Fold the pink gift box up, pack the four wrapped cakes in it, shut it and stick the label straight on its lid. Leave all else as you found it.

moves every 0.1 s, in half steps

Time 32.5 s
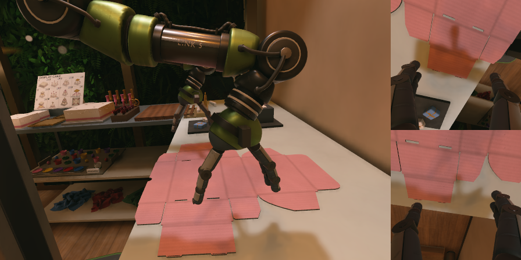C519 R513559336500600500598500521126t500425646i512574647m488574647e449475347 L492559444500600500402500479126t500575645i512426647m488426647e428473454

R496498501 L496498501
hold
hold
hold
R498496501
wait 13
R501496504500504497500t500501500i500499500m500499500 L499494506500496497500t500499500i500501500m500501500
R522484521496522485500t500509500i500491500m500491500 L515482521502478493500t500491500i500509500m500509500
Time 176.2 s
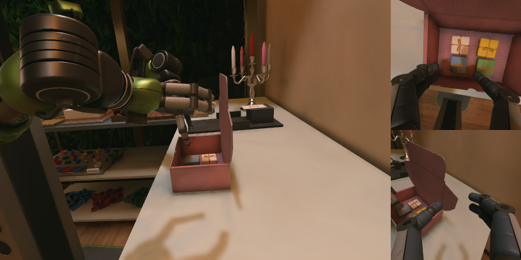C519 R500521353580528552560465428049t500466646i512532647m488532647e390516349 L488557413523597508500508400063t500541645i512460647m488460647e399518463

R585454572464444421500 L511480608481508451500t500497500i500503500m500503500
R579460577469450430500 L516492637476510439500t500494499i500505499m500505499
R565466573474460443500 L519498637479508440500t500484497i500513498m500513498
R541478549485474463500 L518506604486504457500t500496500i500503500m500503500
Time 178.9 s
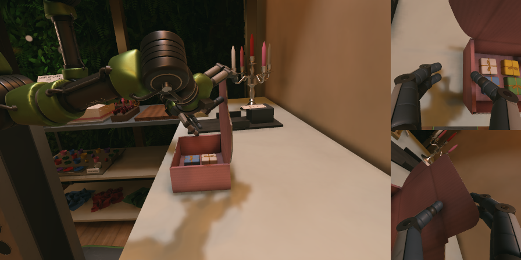C519 R516520386566505575537411473049t500466646i512533647m488533647e403512355 L495562440559580491494493400054t500537645i512465647m488465647e377520471

R471512493444496438500
R465510485437496430500
R472510484437496430500i500496499
R480510485441496434500
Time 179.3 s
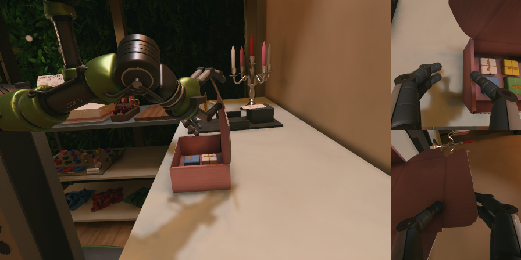C519 R511521384565505576500400507052t500466646i512538647m488533647e392516357 L495562440559580491494493400054t500537645i512465647m488465647e377520471

R490514488446496441500t500502499i500497499m500499499 L498512501
R494516489452498444500t500505499i500495499m500496499 Lt500499501
R495520491454498447500t500508499i500492499m500493499 Lt500498501
R494524492459498453500t500509499i500488499m500492499
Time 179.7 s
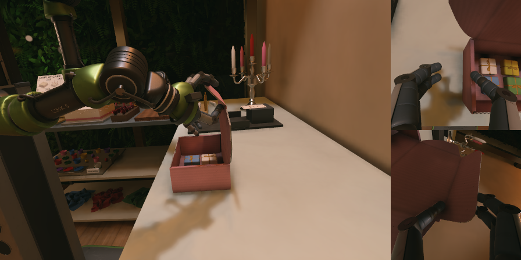C519 R509524382565505576469411533045t500472645i512540647m488528646e384518359 L495562440559580490494493400054t500537646i512465647m488465647e377520471

R492530496t500505499i500489499m500495499
R489536499490500488500t500499500i500489499m500501500
R488540502504502505500t500495501m500504500 Lt500498500
R488544502510502512500t500498501i500492499m500499500
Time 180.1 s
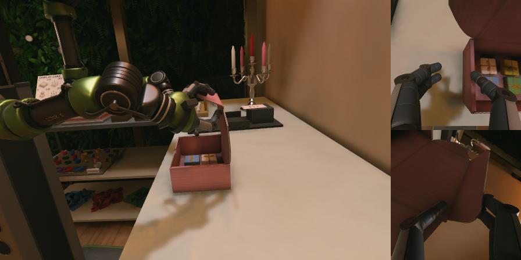C519 R507529382566505575463415538041t500474644i512538647m488527646e380519360 L495562440559580490494493400054t500536646i512465647m488465647e377520471

R496542501t500499501m500498501
R501540502t500493501i500494500m500505501
R504530502503500503500i500492500 Lt500499500
R504520502503500503500i500491500
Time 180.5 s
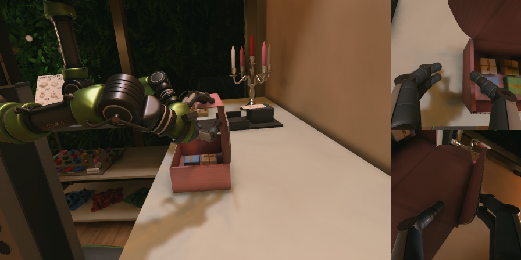C519 R507534382565505575466413536049t500468645i512539647m488531647e380519360 L495562440559580491494493400053t500536645i512465647m488465647e377520471

R501502502504500505500i500489499
R498484501506502508500i500488499
R497468503509502511500i500488499
R497460503510502512500i500488499
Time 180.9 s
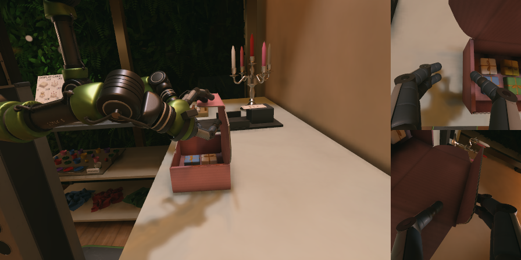C519 R507531382566505575470410533049t500467645i512534647m488532647e380519359 L495562440559580490494493400054t500536645i512465647m488465647e377520471

R503454503513502515500
R508452501515502519500i500491498 L498510501
R512452498515500516500i500494498 L498500501
R510456490513500513500i500497499 L498490501t500499501
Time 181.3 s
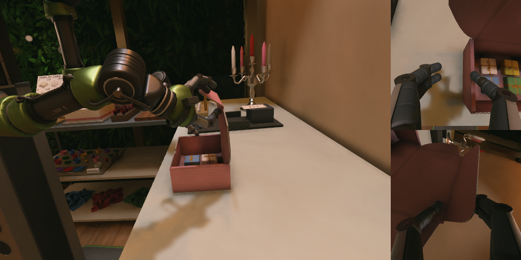C519 R508524382566505575479406526045t500467645i512525645m488532647e383518359 L495562440558581491494493400054t500536645i512465647m488465647e377520471

R495462463i500502500 L498476501
R480470434504500505500t500499500i500507501m500501500 L499464506502502499500t500500501i500499500m500499500
R476480417508504509500i500507501 L501458517500506497500t500501500
R480492413514512520500t500498500i500507501m500502500 L503460532498510494500t500502499i500498500m500498500
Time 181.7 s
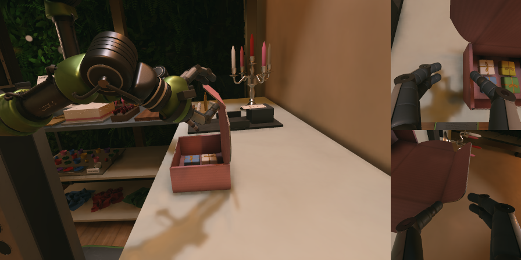C519 R506519372566506574484404522048t500466645i512531646m488533647e384518357 L495557441559580490492494401054t500536646i512465647m488465647e378520471

R490502415529524538500t500498500m500502500 L511462548496516493500
R495510421541534557500t500497500i500504500m500503500 L517466559495522491500t500502499
R498514434546538563500 L520470556496522493500t500501500i500499500m500499500
R499514449542536561500m500502500 L517476546495518494500
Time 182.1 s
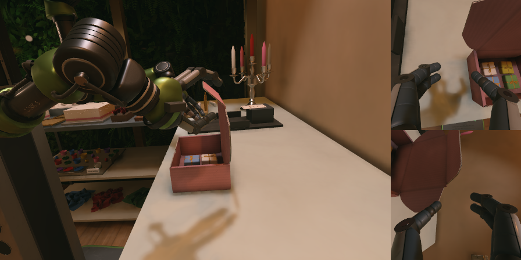C519 R506521359577512563516401500054t500464645i512535646m488535647e387517354 L498551450561577481480492402057t500538645i512463647m488463647e381520471

R497512458538532556500 L516480536496516495500
R496510464537530552500t500498500i500502500m500502500 L514482530496514495500
R497510468536530550500 L515480524498514494500
R500510472535530549500 L515480519498512494500
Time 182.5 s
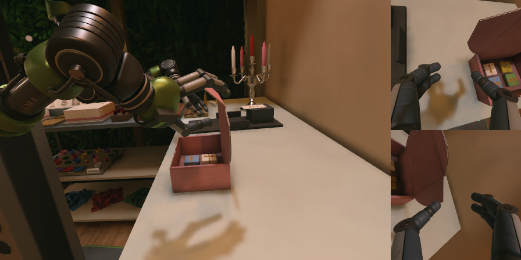C519 R506523352582524552543413474057t500462645i512537646m488537646e390516351 L501548455561575475472491405058t500538646i512463647m488463647e386520472

R499510477535528549500 L517478512498512494500
R501512479536528550500 L520476509496512495500
R503512482541534557500 L529468507496516495500
R507516486545538564500 L541458505495520494500
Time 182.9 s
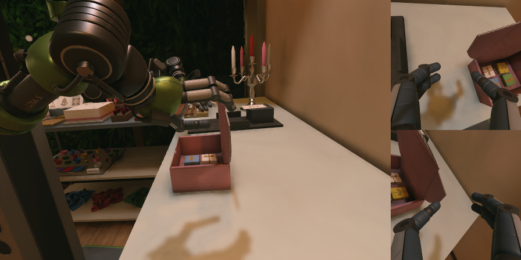C519 R506526349581539545559438448058t500462645i512537646m488537646e394515349 L505544456561572468464490407058t500538646i512463647m488463647e392519473

R514520491550542570500 L551452502495524491500
R520524496551542572500 L554450500495524491500
R527526498550542570500 L549456496496520493500
R530524502546538566500 L540462495496516495500
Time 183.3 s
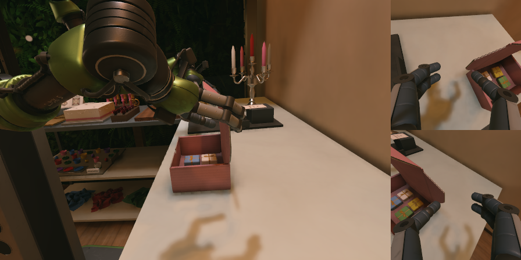C519 R510531348571558540559483421058t500462645i512537646m488537646e402511346 L514536456560569459452489413058t500538646i512463647m488463647e405517476

R527520501540534555500 L525474495497510497500
R523516502533526543500
R513510503520516528500
hold
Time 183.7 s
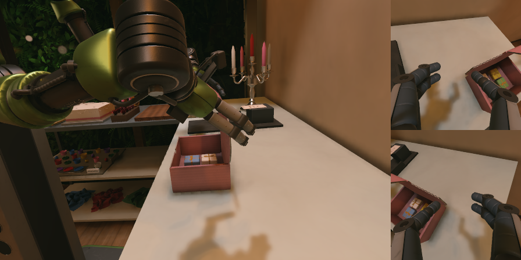C519 R514534348561567542548510413058t500462645i512537646m488537646e409508343 L516534455559568456449489415058t500538646i512463647m488463647e410516477

hold
hold
hold
R494498499499502496500 L498504478500508497500t500498500i500502500m500502500
R490498500499502493500 L499508454500516497500t500494499i500505499m500505499
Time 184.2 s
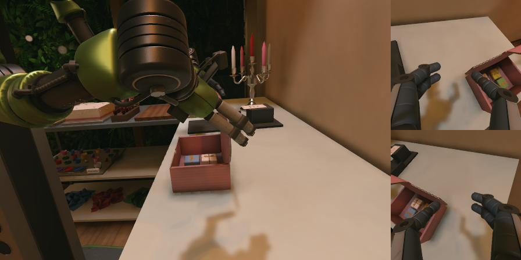C519 R514534348561567542548511413058t500462645i512537646m488537646e409508343 L516534454559568456448489415057t500538646i512463647m488463647e410516477

R488500505499500493500 L499512429501522494500t500499500i500501500m500501500
R491502515498496494500 L499512420501526494500t500495500i500504500m500504500
R498506538499488496500t500504500i500497500m500497500 L497512427499524496500
R504510561499480498500t500503500 L497508443500520497500t500497500i500502500m500502500
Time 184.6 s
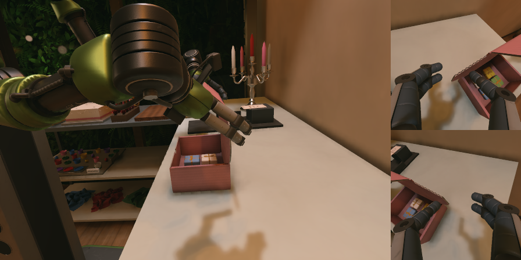C519 R513534350563565542550508414057t500462645i512537646m488537646e407509345 L516536442554566448437491423048t500533645i512467646m488467646e413515475

R509512578500474500500t500505500i500495500m500495500 L498504466t500493498i500505499m500505499
R509512580500474500500t500502500i500499500m500499500 Lt500495500i500507500m500507500
R505510563500480500500t500506499i500496499m500496499 L497500497499502498500i500509500m500509500
R503504542500488500500t500505500i500495500m500495500 L497498500t500494501
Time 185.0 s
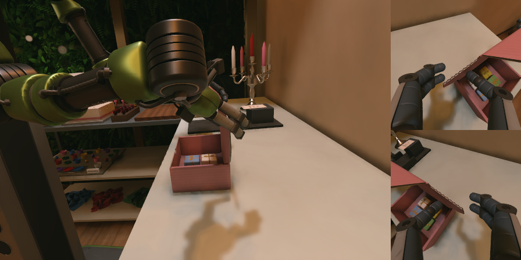C519 R514536363556565551561508421049t500467645i512533646m488533646e411507347 L517537438552566445433492426037t500527645i512474646m488474646e414514474

R500500518500494500500t500505500 Lt500496500
Rt500507501i500493501m500492501 L497498500500498500500t500492500i500504500m500504500
Rt500504500i500496500m500496500 L493500501500492500500t500495500i500504500m500504500
Rt500505500i500492500m500492500 L487500500500486497500t500496500i500508500m500508500
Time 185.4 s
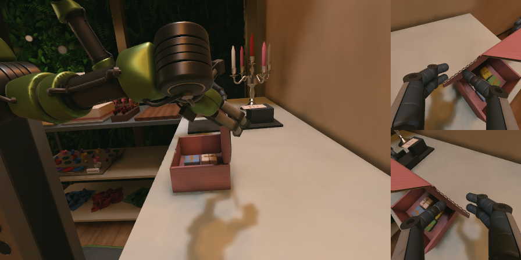C519 R515537365555566552563508423035t500474646i512527647m488526647e412507348 L516537438553566446434492426024t500520645i512479646m488479646e413515474

R496500501500502500500t500505500i500495500 L483500498499482496500t500496500i500504500m500504500
R493498501500504500500t500505500i500492500 L479498497499476496500t500496500i500504500m500499500
R488500502500510497500t500505500i500495500m500495500 L474500493497468497500t500496500i500504500m500498500
R486498501500516497500t500505500i500495500m500495500 L470502491497462497500t500501500
